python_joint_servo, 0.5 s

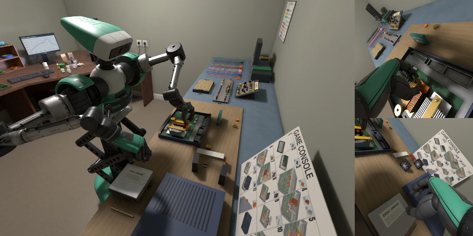R joints 111 105 -88 133 94 -64 5, 398 -324 163, 0 0 -100, 91 42 0, 32, tips 15 23 125, 23 71 126, 6 70 126, -10 40 66, -22 39 60. L joints 121 21 -115 108 84 -99 146, 468 88 79, 0 0 -100, -44 -90 0, 17, tips 15 -31 124, 24 -64 125, 6 -62 124, -10 -42 57, -22 -42 51. Torso joints 204. Base. Camera 697 -702 644, -29 78 -55, 94 34 -1
right.servo_j([1.939, 1.832, -1.537, 2.328, 1.635, -1.119, 0.084])
right.gripper.move(0.032)
right.move_thumb(0.015, 0.023, 0.125)
right.move_index(0.023, 0.071, 0.126)
right.move_middle(0.006, 0.070, 0.126)
right.move_ring(-0.010, 0.040, 0.066)
right.move_little(-0.022, 0.039, 0.060)
left.servo_j([2.119, 0.359, -2.015, 1.886, 1.467, -1.720, 2.554])
left.gripper.move(0.017)
left.move_thumb(0.015, -0.031, 0.124)
left.move_index(0.024, -0.064, 0.125)
left.move_middle(0.006, -0.062, 0.124)
left.move_ring(-0.010, -0.042, 0.057)
left.move_little(-0.022, -0.042, 0.051)
torso.move(0.204)
base.move(0.000, 0.000, 0.000)

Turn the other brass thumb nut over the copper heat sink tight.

right.servo_j([1.936, 1.833, -1.541, 2.328, 1.632, -1.115, 0.083])
right.move_little(-0.021, 0.039, 0.060)
left.servo_j([2.244, 0.716, -2.151, 2.233, 1.030, -1.142, 1.680])
left.gripper.move(0.002)
left.move_thumb(0.017, -0.043, 0.121)
left.move_index(0.023, -0.056, 0.124)
left.move_middle(0.006, -0.059, 0.123)
left.move_ring(-0.010, -0.043, 0.056)
left.move_little(-0.021, -0.041, 0.052)
torso.move(0.206)
